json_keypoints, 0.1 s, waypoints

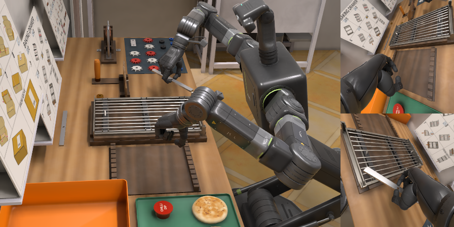R 406 -166 902, -5 -3 -100, 78 62 -6, 5, tips 18 33 106, 19 59 108, 6 45 63, -10 43 56, -22 42 50. L 467 340 972, 0 0 -100, -65 76 0, 5, tips 17 -32 106, 18 -61 108, 7 -43 74, -10 -40 66, -21 -40 59. Base. Camera 639 1454 1803, -12 -83 -54, -99 11 5
{"right": {"points": [412.4, -162.4, 1022.2, 396.3, -173.4, 903.1, 415.5, -158.1, 901.7], "thumb": [17.8, 32.8, 106.3], "index": [18.5, 59.5, 108.0], "middle": [6.3, 45.2, 62.8], "ring": [-10.0, 43.1, 55.8], "little": [-21.9, 41.8, 50.5]}, "left": {"points": [467.0, 340.0, 1092.1, 458.6, 349.2, 972.1, 474.7, 330.3, 972.1], "thumb": [17.4, -32.4, 106.4], "index": [18.1, -61.3, 107.8], "middle": [6.7, -43.2, 73.6], "ring": [-9.7, -40.2, 65.7], "little": [-21.0, -39.5, 59.2]}, "base": [0.0, 0.0, 0.000]}

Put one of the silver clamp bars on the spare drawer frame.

{"right": {"points": [406.0, -119.1, 1022.1, 387.7, -126.6, 903.3, 405.2, -117.1, 901.7], "thumb": [18.0, 38.7, 103.3], "index": [19.6, 52.7, 104.6], "middle": [6.3, 45.2, 62.7], "ring": [-10.3, 42.5, 55.9], "little": [-20.9, 40.3, 51.7]}, "left": {"points": [466.8, 339.8, 1092.3, 458.4, 348.9, 972.3, 474.6, 329.9, 972.3], "thumb": [17.5, -32.3, 106.4], "index": [18.1, -61.2, 107.7], "middle": [6.6, -43.5, 73.5], "little": [-21.7, -39.6, 58.7]}, "base": [0.8, 0.3, 0.000]}
